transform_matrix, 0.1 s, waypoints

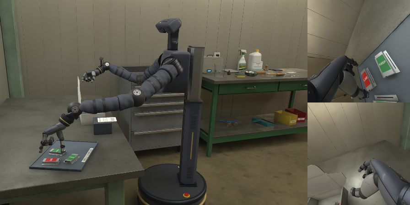R 676 -253 225, 13 81 -57, 99 -15 0, 36, tips 15 12 125, 15 82 125, 6 44 75, -10 40 66, -21 39 60. L 671 618 63, -1 41 -91, -100 -3 0, 58, tips 15 3 124, 15 -97 126, 6 -44 74, -10 -40 66, -21 -39 59. Base. Camera 248 1751 632, -5 -96 -27, -100 4 3
right matrix: 0.086 0.988 0.125 0.676 0.566 -0.152 0.811 -0.253 0.820 0.002 -0.572 0.225; gripper: 0.036; thumb: 0.015 0.012 0.125; index: 0.015 0.082 0.125; middle: 0.006 0.044 0.075; ring: -0.010 0.040 0.066; little: -0.021 0.039 0.060
left matrix: 0.028 -1.000 -0.014 0.671 -0.913 -0.031 0.408 0.618 -0.408 0.002 -0.913 0.063; gripper: 0.058; thumb: 0.015 0.003 0.124; index: 0.015 -0.097 0.126; middle: 0.006 -0.044 0.074; ring: -0.010 -0.040 0.066; little: -0.021 -0.039 0.059
base: 0.000 0.000 0.000

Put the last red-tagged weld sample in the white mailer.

right matrix: 0.086 0.988 0.125 0.676 0.566 -0.152 0.811 -0.254 0.820 0.001 -0.572 0.225; thumb: 0.015 0.011 0.124; little: -0.021 0.039 0.059
left matrix: 0.029 -1.000 -0.008 0.670 -0.915 -0.030 0.402 0.632 -0.402 -0.005 -0.916 0.037; gripper: 0.059; thumb: 0.014 0.003 0.124; ring: -0.010 -0.040 0.065; little: -0.022 -0.039 0.059
base: 0.000 0.000 -0.001
